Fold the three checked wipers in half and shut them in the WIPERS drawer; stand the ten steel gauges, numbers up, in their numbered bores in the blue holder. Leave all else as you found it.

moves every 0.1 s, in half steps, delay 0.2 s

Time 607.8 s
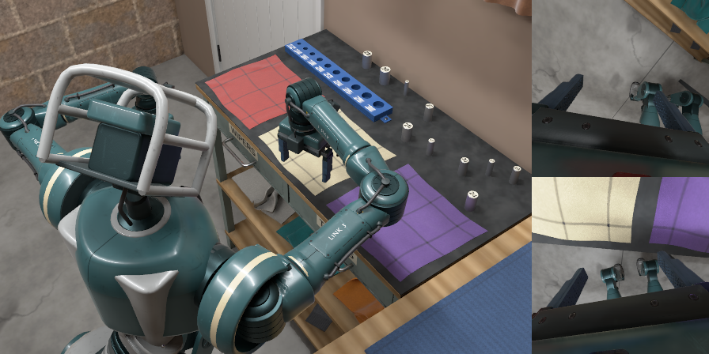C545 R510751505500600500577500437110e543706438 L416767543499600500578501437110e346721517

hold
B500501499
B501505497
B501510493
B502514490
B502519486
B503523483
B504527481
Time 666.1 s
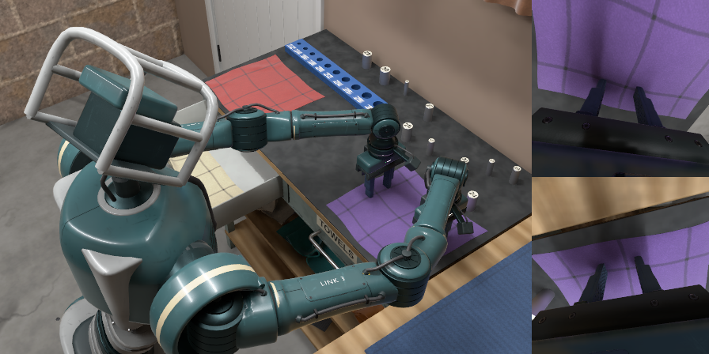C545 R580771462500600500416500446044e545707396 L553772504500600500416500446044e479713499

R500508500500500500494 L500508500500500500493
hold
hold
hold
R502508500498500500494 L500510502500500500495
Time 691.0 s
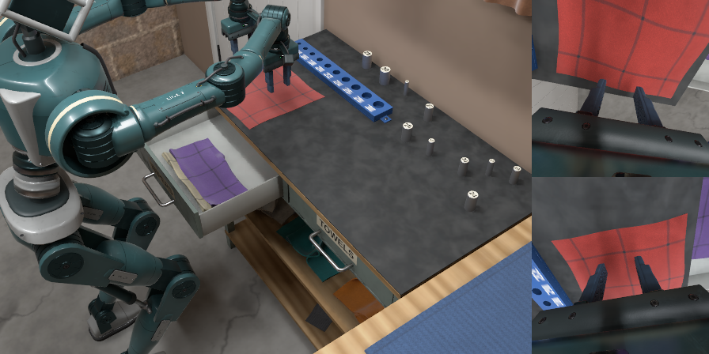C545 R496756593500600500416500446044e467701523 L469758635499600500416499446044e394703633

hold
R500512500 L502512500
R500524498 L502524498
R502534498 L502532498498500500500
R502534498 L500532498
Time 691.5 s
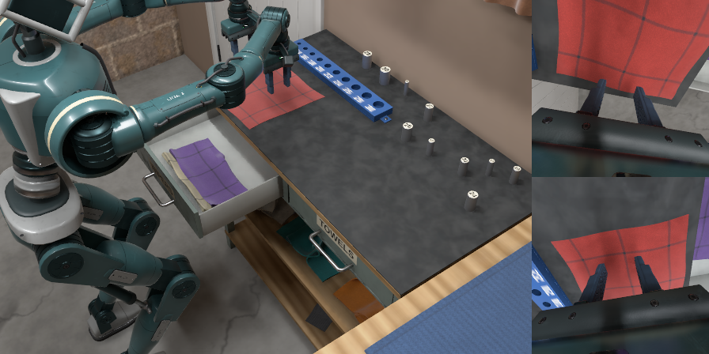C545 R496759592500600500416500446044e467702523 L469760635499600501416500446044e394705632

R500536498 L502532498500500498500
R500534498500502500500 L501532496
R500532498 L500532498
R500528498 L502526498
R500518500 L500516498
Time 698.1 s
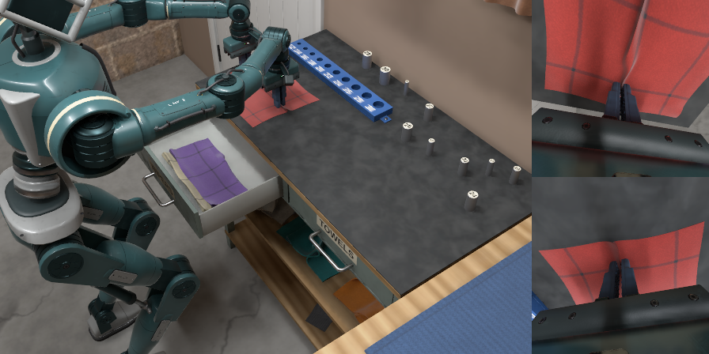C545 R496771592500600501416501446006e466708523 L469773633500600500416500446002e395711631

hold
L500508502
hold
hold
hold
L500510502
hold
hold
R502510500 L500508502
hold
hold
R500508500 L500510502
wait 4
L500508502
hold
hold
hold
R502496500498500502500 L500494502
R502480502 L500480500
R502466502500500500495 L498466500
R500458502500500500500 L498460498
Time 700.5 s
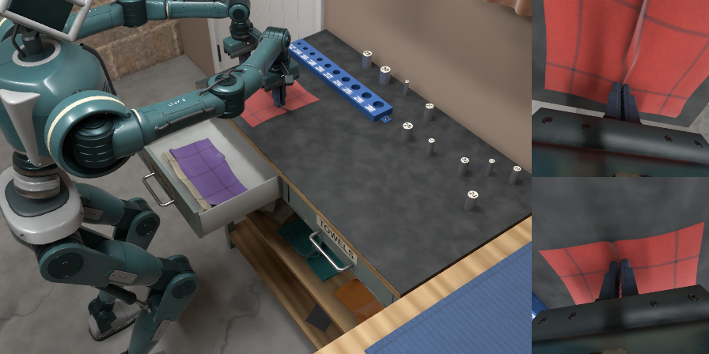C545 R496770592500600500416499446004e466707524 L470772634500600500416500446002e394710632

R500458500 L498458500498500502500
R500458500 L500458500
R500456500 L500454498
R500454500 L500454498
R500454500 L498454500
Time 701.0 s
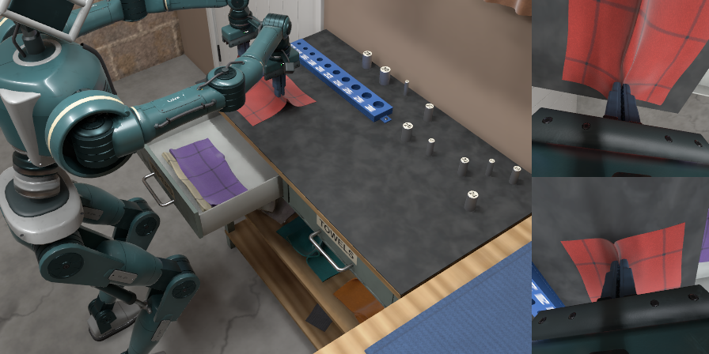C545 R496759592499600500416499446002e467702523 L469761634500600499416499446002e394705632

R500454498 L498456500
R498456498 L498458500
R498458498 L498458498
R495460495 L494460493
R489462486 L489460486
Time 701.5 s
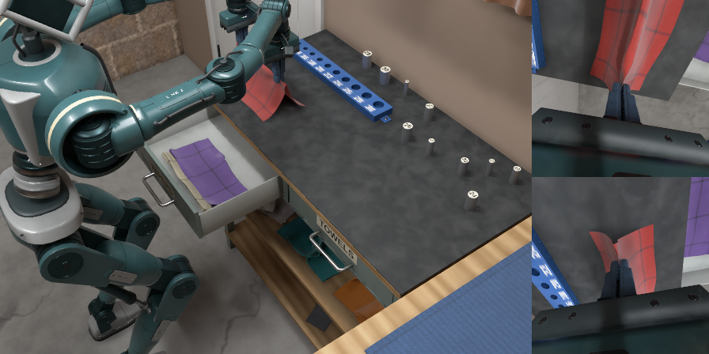C545 R496747592499600500416499446002e467696523 L469749634500600500416499446002e394700633

R483462475 L481462477
R477464468 L477466468
R474476462 L474474462e482484514
R474486460 L474486462
R476494460 L474494462
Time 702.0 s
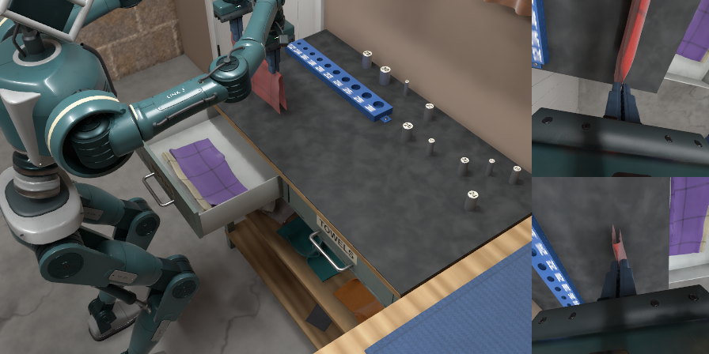C545 R492737586500600500416500446002e473692513 L465739628500600500416500446002e391696636

R476496462 L476498460
R475502458 L477502458
R477502456 L477502458
R479502455 L477502456
R479502455 L477502456
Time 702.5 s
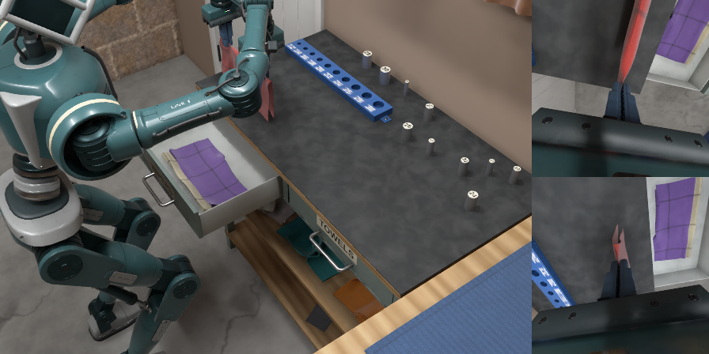C545 R485736575500600500416500446002e477693500 L458738617500600500416500446002e387697638

R479502455e511496453 L479502457
R479500457 L479500457
R480500461 L480502459
R480506463 L482506461
R482506463 L485506464
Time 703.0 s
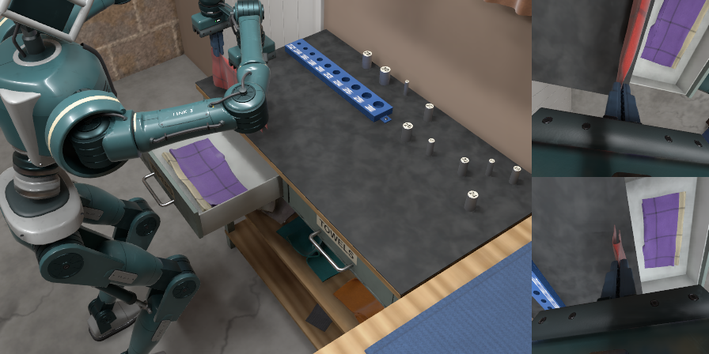C545 R479736564500600500416500446002e480693489 L453738605500600500416500446002e387697639

R485510464 L483510465
R485514468 L483514467
R486518470 L486518470
R486520470 L488522472
R489520474 L489520474
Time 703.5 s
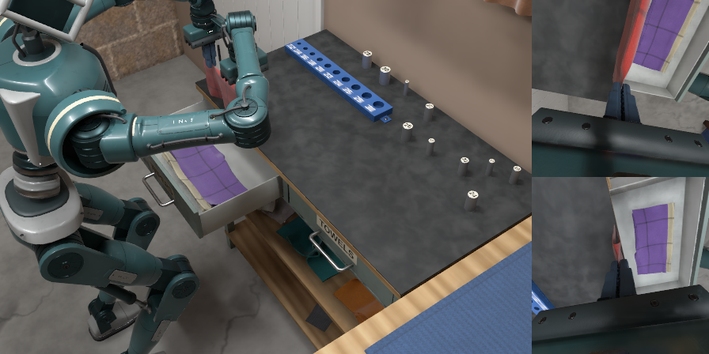C545 R475739555499600500416499446002e481695480 L448740596500600499416500446002e387699638

R493514483 L493512483
hold
hold
hold
hold
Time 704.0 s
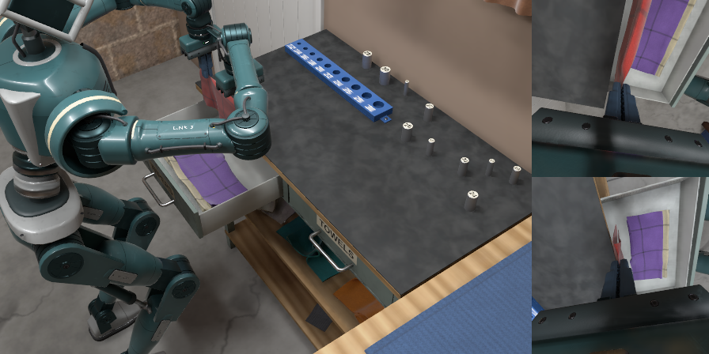C545 R473742550499600500416499446002e481696476 L446744592500600499416499446002e388701638

hold
hold
hold
hold
hold
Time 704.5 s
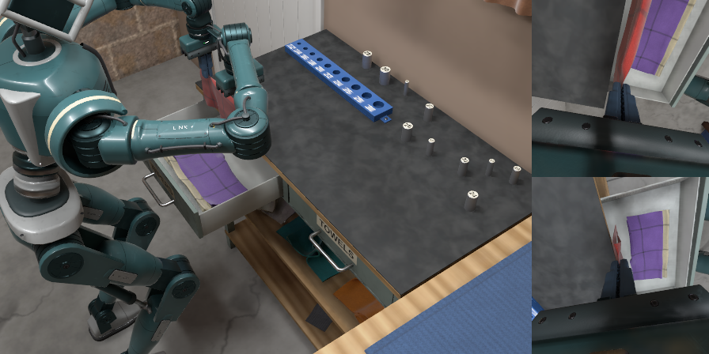C545 R473742550499600500416499446002e481696476 L446744592500600499416499446002e388701638

hold
hold
hold
hold
hold
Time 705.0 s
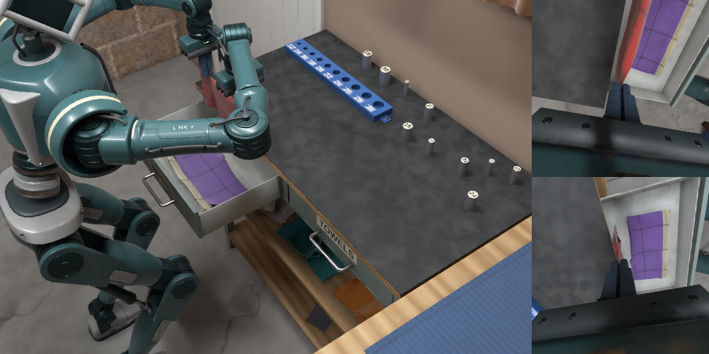C545 R473742550499600500416499446002e481696476 L446744592500600499416499446002e388701638

hold
hold
hold
R500510500 L500512500502500500500
R500522500 L500522500
R500528500 L500528500
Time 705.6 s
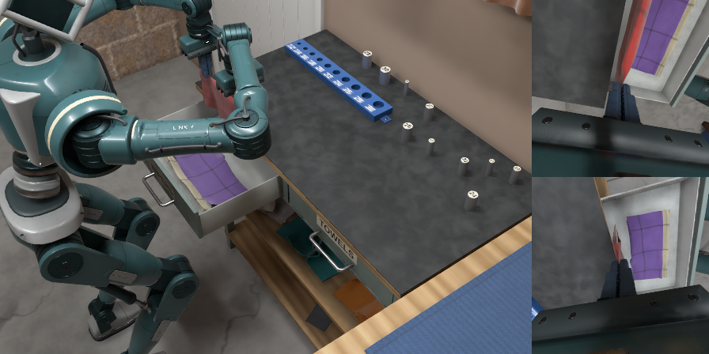C545 R473742550499600500416499446002e481696476 L446744592500600499416500446002e388701638

R502526500 L502528500
R500528500 L502528500
R500530500 L500528498
R500530502 L500530500
R500530500 L502530500
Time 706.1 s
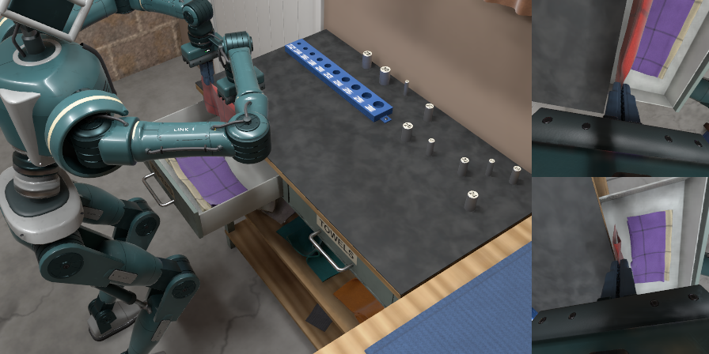C545 R473750550499600500416499446002e481700476 L446751592500600500416500446002e388705638

R502530500502500498500 L500530500
R502530500 L500530500
R500532500 L502532500502500500500
R500532500 L500534500
R498534498 L500534498
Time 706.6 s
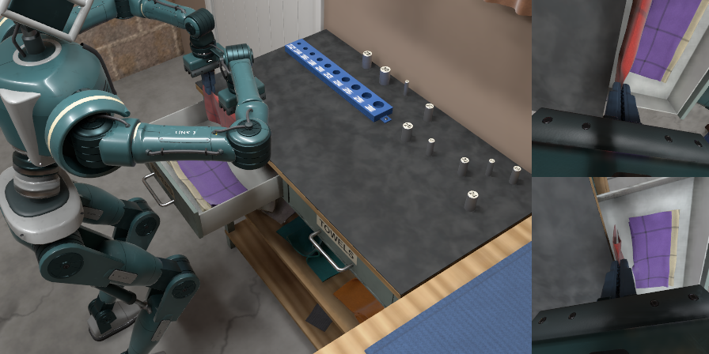C545 R473758550500600500416500446002e481704476 L446759592500600500416500446002e387709637

R497534496 L497532496
R493534495 L495534495
R491532494 L491532494
R488528490 L486530493
R484524489 L484526491
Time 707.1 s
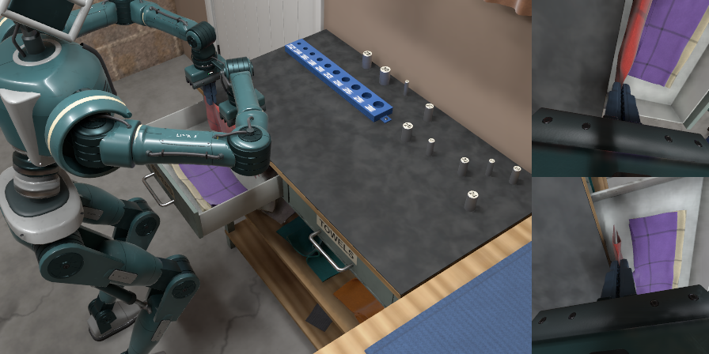C545 R472767549500600500416500446002e480708475 L446768591500600501416500446002e387714637

R479520486 L479520488
R474518485 L476518482
R472518483 L472518481
R472518481 L472518483
R474518483 L474520485
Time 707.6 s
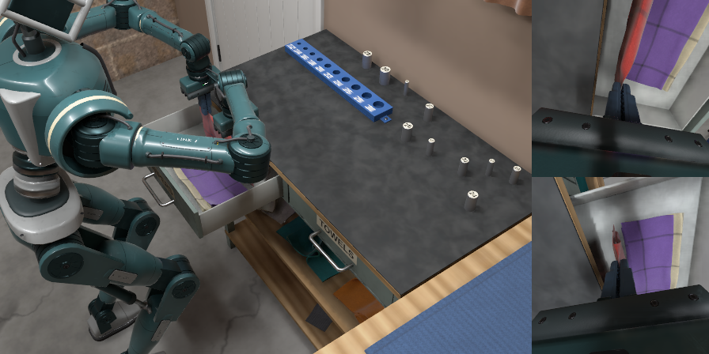C545 R467773546500600500416500446002e480711472 L440774587500600501416501446002e384717638

R476520484 L476522484
R476522484 L476522484
R477522486 L477522486
R479524486e497508496 L479524488
R479524486e497508496 L479524488
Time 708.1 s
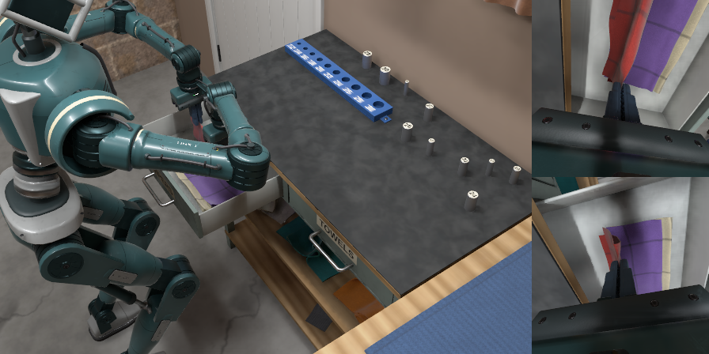C545 R460778542500600500416500446002e479714470 L434780583500600501416500446002e382721638

R481522486e497508495 L479524486
R479522488 L479524486
R479522488 L481522487
R481522487 L482522489
R481522487 L480522490e498506498
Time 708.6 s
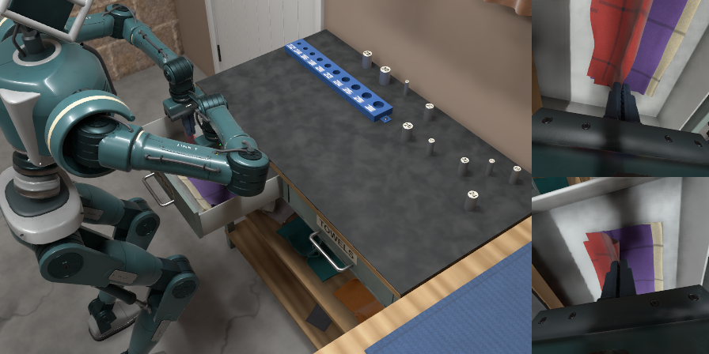C545 R455784538500600500416501446002e478716468 L428786579500600500416500446002e381725637

R481522487 L481522487
R481520487 L484520489
R482518489 L482520489
R484520489 L482520489
R484520489 L484518489
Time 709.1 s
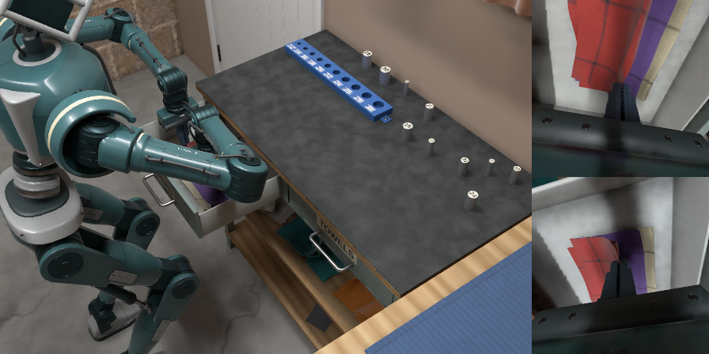C545 R450790535500600500416501446002e477720467 L423792576500600500416500446002e379727637

R484518489 L485518489
R486516491 L486516491
R491510496 L491510496
hold
R500500500
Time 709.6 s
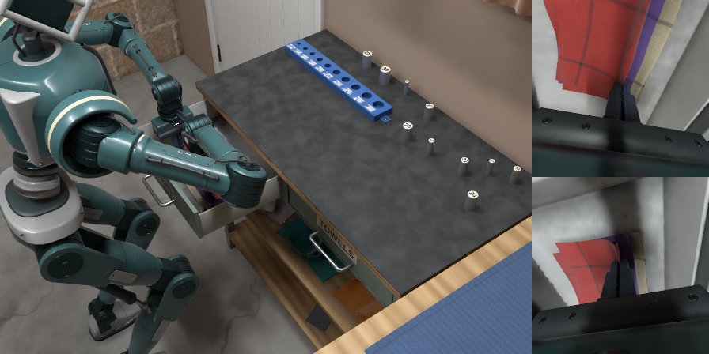C545 R446795532500600500416500446002e476722466 L419796574500600500416500446002e378730636

hold
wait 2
R498500498500500500516 L497500496500500502516
R495500495 L495500495
R491500494 L492500491
R489500494 L490500492
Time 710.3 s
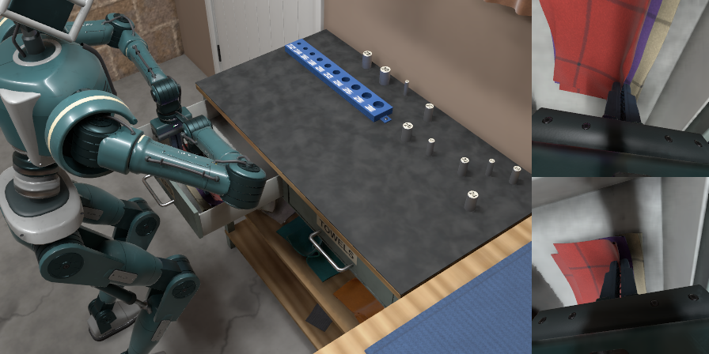C545 R445795532500600500416500446013e476723466 L418796573499600500416500446012e379730636

R488498492 L488498492
R488498492 L488498492
R488496492 L488498492
R491494494 L491496494
R495486495 L493486495
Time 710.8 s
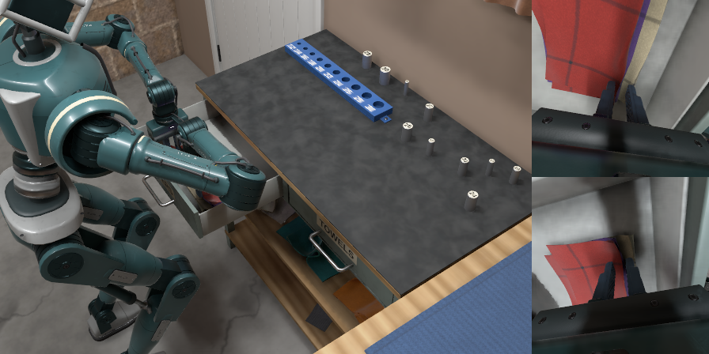C545 R442795530500600500416500446018e476723465 L415796571499600500416500446018e378731636

R498476498 L496476499
R502460502 L495460497
R509446506498500502526 L493444493500500500482
R525430511 L485428489
R535428513e512452498 L479426486
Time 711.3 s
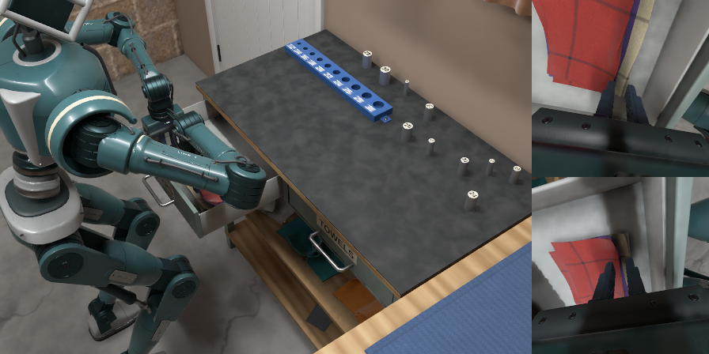C545 R442786530500600500416500446019e477719465 L414787570500600500416500446015e379728637

R524452509 L484450491
R509482504
hold
hold
hold
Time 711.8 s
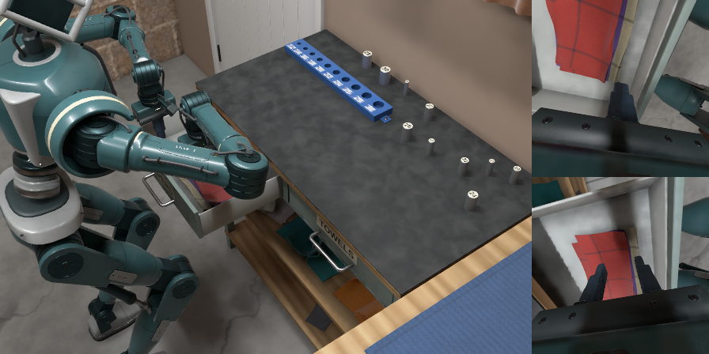C545 R447776532499600500416499446044e478713464 L411777568500600500416500446000e381724637

hold
R526474505500494498500 L488494492
R549446511500486498500 L478490484
R560432514500484500500 L474490481
R560436514500482500500 L472494481
R558450515500480498500 L471496479
R556464513499476496500 L469500478
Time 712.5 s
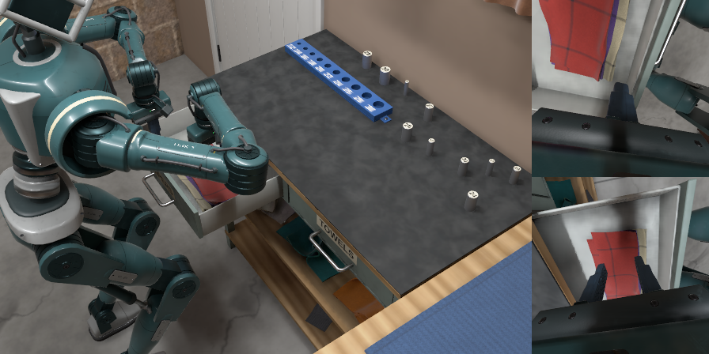C545 R456765534500600500421500439044e479706463 L406775565500600500416500446000e383725636

R554474514496472493500 L467506476
R551480512494468491500 L467514476
R547486513494466489500 L473520479
R546488513494468489500 L483524487
R544490514496468489500 L491526494
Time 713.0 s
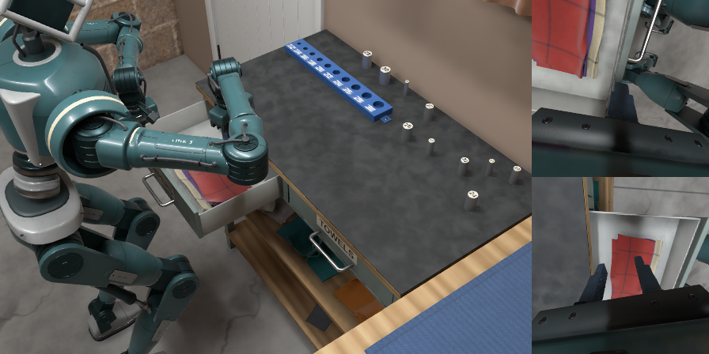C545 R471756538505600497439501421044e480701466 L398777559500600500416500446000e385730632

R539492512496468489500 L495530497
R535494509494468491500 L498536498
R530494508494470491500 L500538500
R524496509496472491500 L500538502e490508502
R518498509496476493500 L500536500
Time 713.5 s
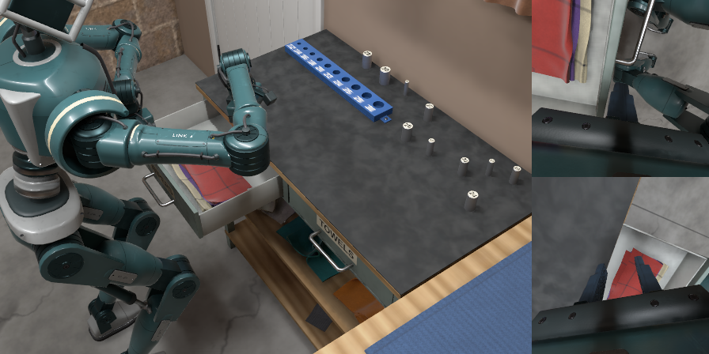C545 R481754541516599495465501406044e480699469 L396785557499600500416500446000e383734631

R509500504497486495500 L500522500
R502500502
L500500500
hold
R502500500500500500496
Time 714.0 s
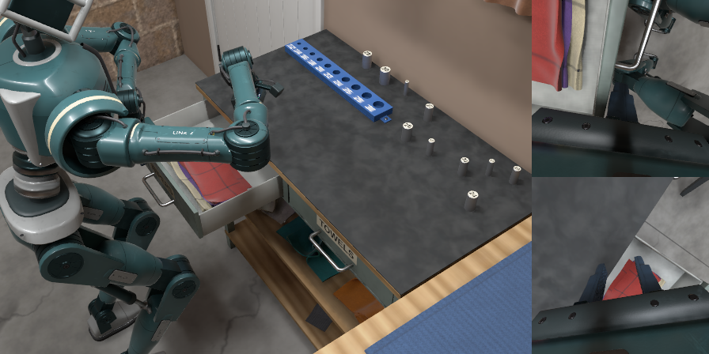C545 R484754542521598495479500402044e481699470 L396791557500600500416500446000e381735631

R505500503502496500500 L507500505500500498500
R511500504502494498500 L514500507
R513500505501492496500 L516498511502500498500
R514500507499492496500 L519498513501500496500
R514498507502490498500 L521500514503500493500
R516498507502490498500 L524500516506498491500
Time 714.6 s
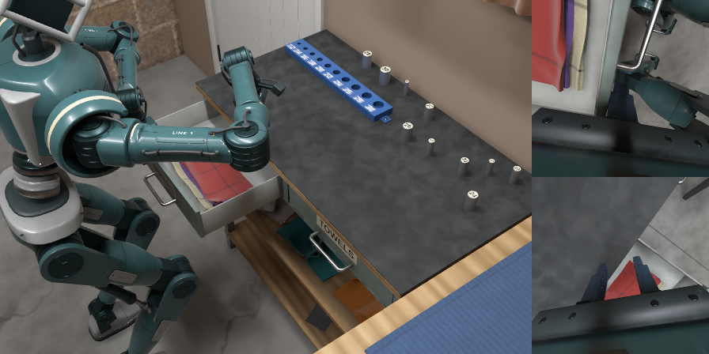C545 R487754543523597497483501401040e481699470 L398791559501600501416501446000e381734632

R516500507501490496500 L526500517508498490500
R516500509501490496500 L528500517508500488500
R516500509501490496500 L528500519507500486500
R516498507501490496500 L528498519507500486500
R516500507501490496500 L528498519510500488500
